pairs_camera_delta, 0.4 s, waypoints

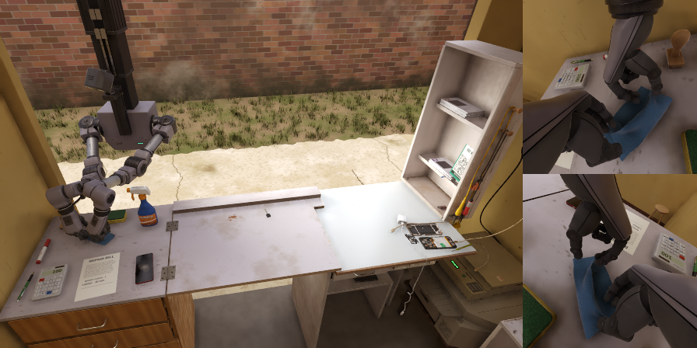R -818 266 1442, 5 49 87, 33 82 -48, 26, tips 15 26 124, 22 68 125, 5 68 125, -11 40 66, -27 37 60. L -721 274 1406, 10 62 78, 63 -64 43, 25, tips 15 -27 125, 22 -67 126, 5 -67 125, -11 -40 66, -27 -37 59. Base. Camera 1086, 0 -82 -57

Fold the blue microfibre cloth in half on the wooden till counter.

R: position x=+0 y=+0 z=+0 rotation rx=-0.1 ry=+0.0 rz=+0.0 grip=+1 thumb thumb_x=+0 thumb_y=+0 thumb_z=+0 index index_x=+0 index_y=+0 index_z=+0 middle middle_x=+0 middle_y=+0 middle_z=+0 ring ring_x=+0 ring_y=+0 ring_z=+0 little little_x=+0 little_y=+0 little_z=+0 | L: position x=+1 y=-6 z=-5 thumb thumb_x=-1 thumb_y=+0 thumb_z=+0 index index_x=+0 index_y=+0 index_z=+0 middle middle_x=+0 middle_y=+0 middle_z=+0 ring ring_x=+0 ring_y=+0 ring_z=-1 little little_x=+0 little_y=+0 little_z=+0 | base forward=+0 left=+0 turn_left=+0.0
